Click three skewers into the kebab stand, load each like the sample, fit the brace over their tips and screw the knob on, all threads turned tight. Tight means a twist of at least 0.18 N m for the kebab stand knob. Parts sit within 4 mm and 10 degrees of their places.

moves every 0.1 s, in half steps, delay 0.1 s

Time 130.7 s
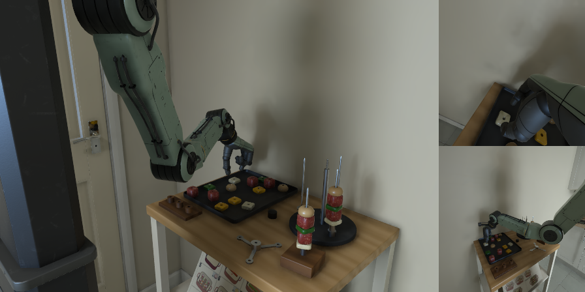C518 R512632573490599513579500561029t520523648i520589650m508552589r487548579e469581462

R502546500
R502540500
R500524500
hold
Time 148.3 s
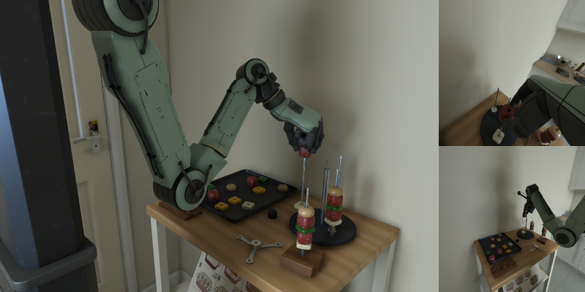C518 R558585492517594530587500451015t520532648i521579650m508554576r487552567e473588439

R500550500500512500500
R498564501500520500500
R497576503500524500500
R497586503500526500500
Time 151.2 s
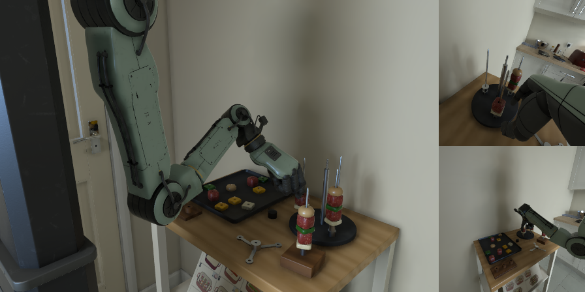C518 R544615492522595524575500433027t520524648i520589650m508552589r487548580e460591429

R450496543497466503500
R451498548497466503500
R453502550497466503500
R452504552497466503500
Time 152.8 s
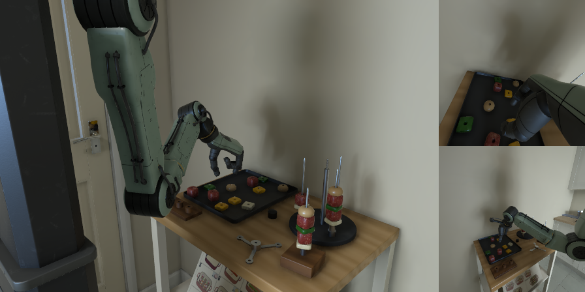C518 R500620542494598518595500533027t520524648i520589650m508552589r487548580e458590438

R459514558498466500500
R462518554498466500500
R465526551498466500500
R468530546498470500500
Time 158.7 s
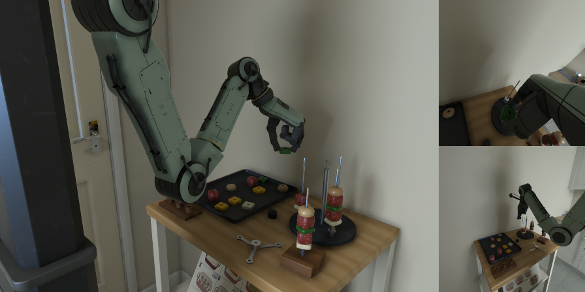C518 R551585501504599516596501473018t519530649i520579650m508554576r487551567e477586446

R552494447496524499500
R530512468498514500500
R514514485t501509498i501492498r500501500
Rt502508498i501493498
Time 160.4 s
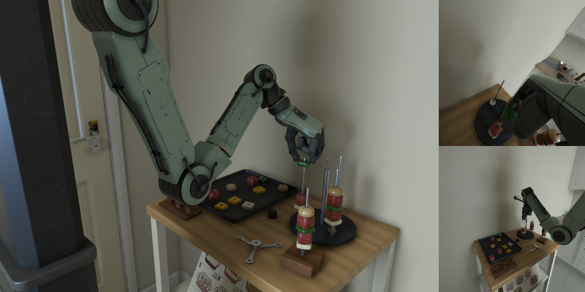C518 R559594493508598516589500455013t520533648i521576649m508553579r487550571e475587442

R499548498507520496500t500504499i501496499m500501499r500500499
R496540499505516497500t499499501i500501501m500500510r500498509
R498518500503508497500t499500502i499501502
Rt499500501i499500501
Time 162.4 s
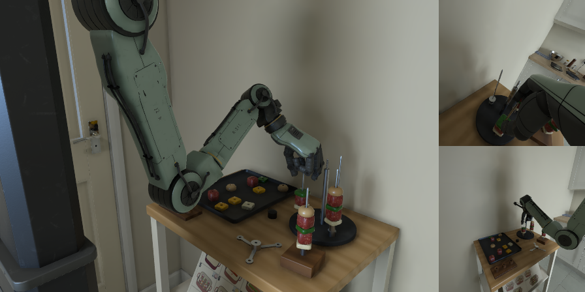C518 R559603493514597520583500444026t519525649i520588650m508553590r487548580e472589439

hold
hold
R494492490
R483480475
R463480476500496500500
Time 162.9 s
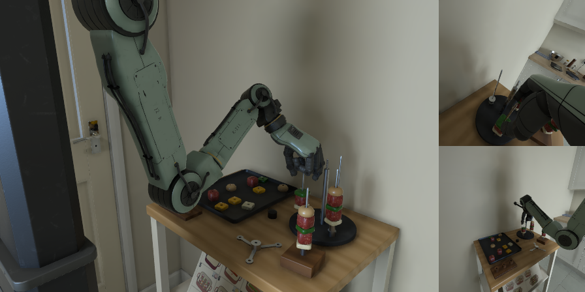C518 R558602491514597520583500444028t519524649i520588650m508553590r487548580e471589438

R438488491500486500500
R424502514502478499500
R419514536502472499500
R422524551502470500500
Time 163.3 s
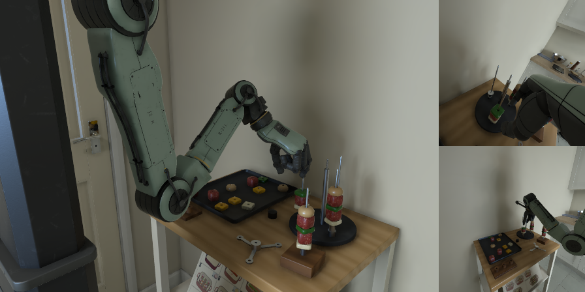C518 R544601492512597522589499455028t519524649i520588650m508553590r487548580e462591430

R425528556504470501500
R428532558506470501500
R428532558506472501500
R429530561504472499500
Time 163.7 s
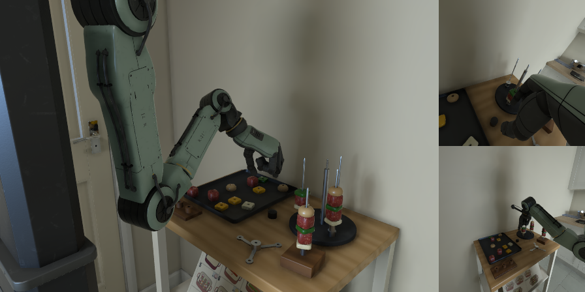C518 R527607504507596527597500476028t519524649i520588650m508553590r487548580e456592424

R431532561504470499500
R431534563506470501500
R431536563505470503500
R433536562506470501500
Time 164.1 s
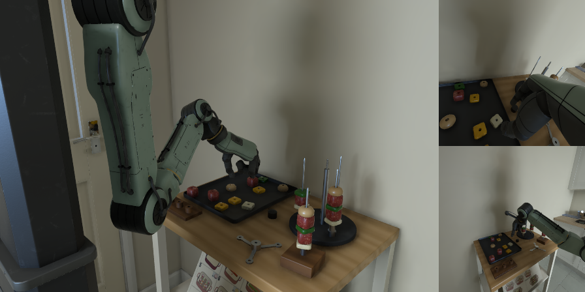C518 R511614518502595530600499498028t519524649i520588650m508553590r487548580e454592421

R435538562506470501500
R438542559505472503500
R445548555505472503500
R461552542504478501500
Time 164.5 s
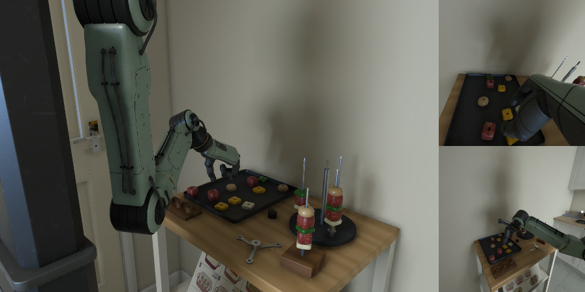C518 R496623531494594532598500519028t519524649i520588650m508553590r487548580e454592421

R480548522502488500500
R492534506
hold
R500502500
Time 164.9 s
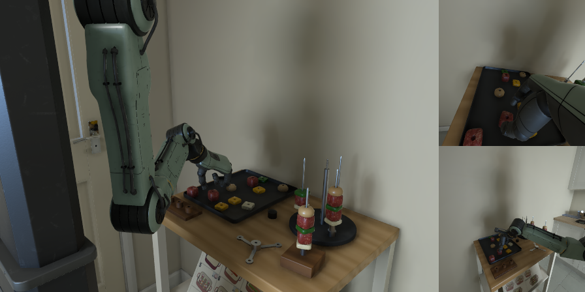C518 R492631535491594532596500527028t519524649i520588650m508553590r487548580e454592421

hold
hold
hold
R502516500
R502532500500502500500
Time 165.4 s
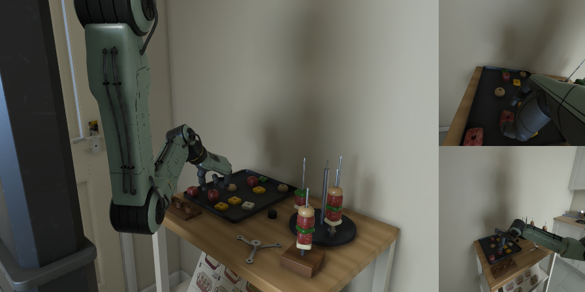C518 R492633536491594533596500527028t519524649i520588650m508553590r487548580e454592421

R502538500
R500534502
R500520500
hold
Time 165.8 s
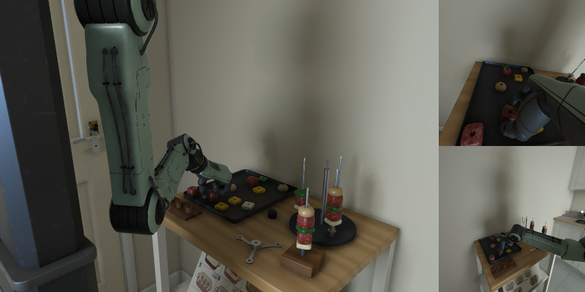C518 R492640536491594533596500526028t519524649i520588650m508553590r487548580e454592421

hold
hold
Rt500506500i500495500
Rt500507500i500494500
Rt500507500i500494500
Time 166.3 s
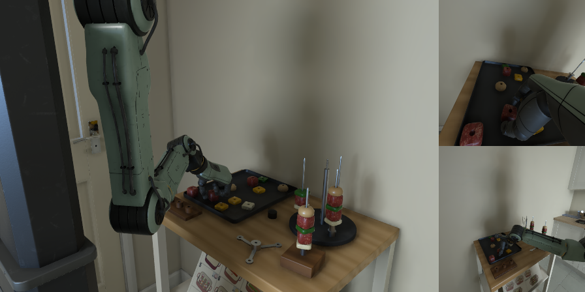C518 R492640536491594533596500526022t519528649i520585650m508553590r487548580e454592420

Rt500506500i501493500
Rt500505500i501493500
Rt500502499i500497499
Rt501506498i501493498m500500498r500500498
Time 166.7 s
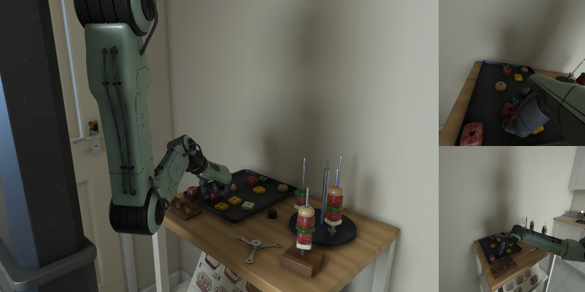C518 R492640536491594533596500526017t519531649i520581651m508553590r487548580e454592420

Rt501511497i501490497m500499496r500500496
Rt501513497i502488497
Rm500500496r500500496
Rm500500496r500500497
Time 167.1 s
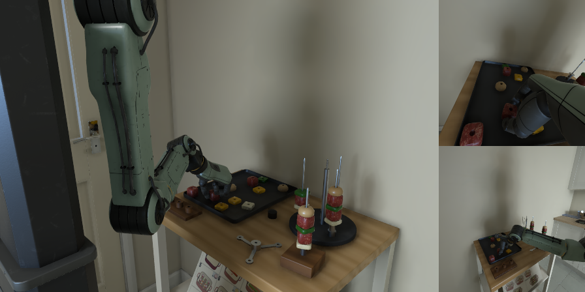C518 R492640536491594533596500526014t520533649i520580650m508552586r487548576e454592420

Rm500500496r500500497
Rm500500496r500500497
R500486500
R500462500m500500496r500501497
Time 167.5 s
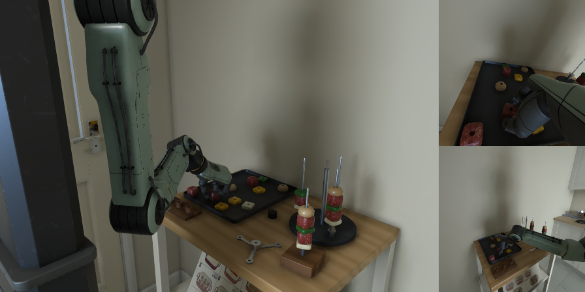C518 R492639536491594533596500526014t520533649i521580650m508552581r487548572e454592420

R510440494501504502500
R527430484501508502500m500500497r500501497
R546428474500512500500
R561432463500518500500m500501498r500501498
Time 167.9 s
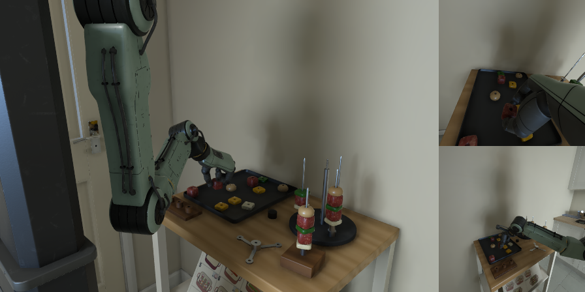C518 R498624532492594534598500521014t520533649i521580650m508552577r487550569e454592421

R570436458500520500500
R573438454498520500500m500501499r499502499
R574440452498522500500
R574442452498524500500
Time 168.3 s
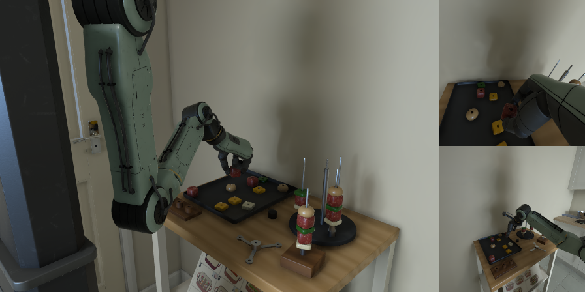C518 R514610522497594535600501505015t520533649i521580650m508553576r486552567e455592424

R574444450498524500500
R576444451499522498500
R576444451499522498500
R575444448498524500500
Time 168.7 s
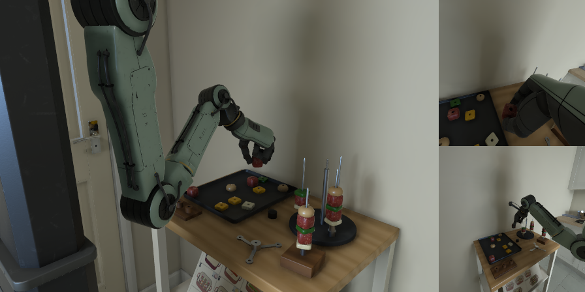C518 R531597511504594535599501488015t520533649i521580650m508554576r486552567e460591429

R574446450498524500500
R576446451498522500500
R578448449498522500500
R579452447498524500500
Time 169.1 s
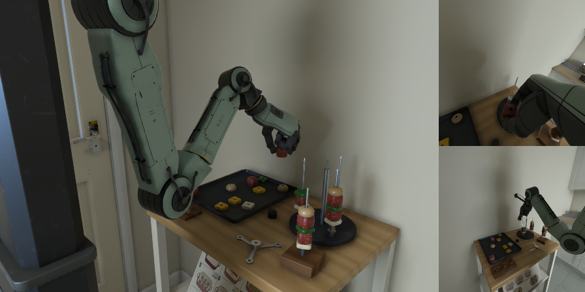C518 R548585500509594534596501472015t520533649i521580650m508554576r486552567e469589437

R567470455498520500500
R545496470499512498500
R522510485499508498500
R507508496
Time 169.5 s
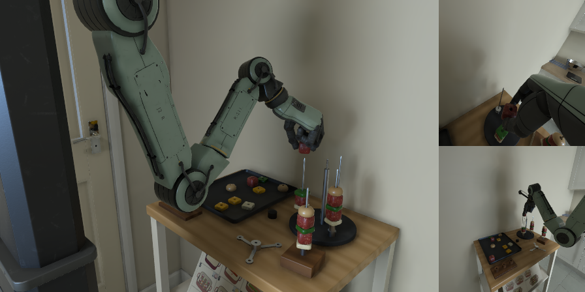C518 R558583493513594532592501462015t520533649i521580650m508554576r486552567e475588439

R500502500
hold
hold
hold
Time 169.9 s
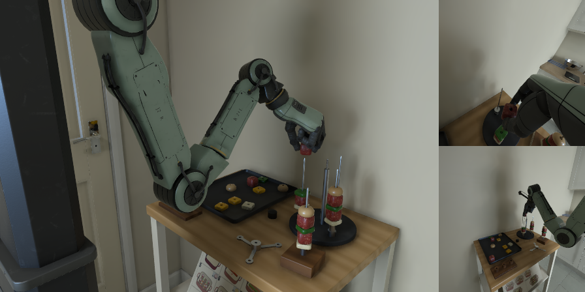C518 R559583493513594532592500461015t520533649i521580650m508554576r486552567e475588439

R498506500
R496514499
R496522501
R498526500
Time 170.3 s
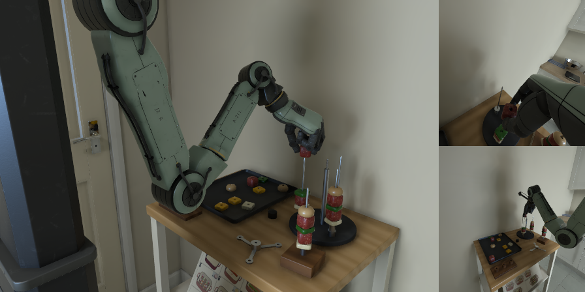C518 R558586493513594532592500461015t520533649i521580650m508554576r486552567e473589437

R498532500500506500500t502512497
R500538500500514500500
R498552501500524500500
R497564503500530500500
